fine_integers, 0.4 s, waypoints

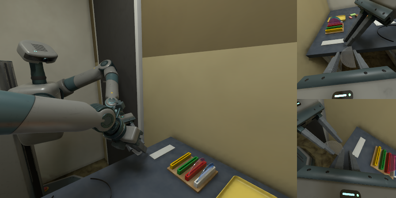R 430 -467 31, 61 27 -74, 54 -83 14, 16. L 430 -409 14, 18 -81 -56, -98 -22 0, 54. Camera 225 -921 359, 46 86 -23, 88 -47 -1
43014,-46735,3077,-27263,-8859,-10967,1597,42991,-40900,1416,18385,-14707,9764,5408

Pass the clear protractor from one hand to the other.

41828,-47746,12826,-27056,-8882,-10677,1597,42612,-36658,8971,15267,-19368,10850,4922
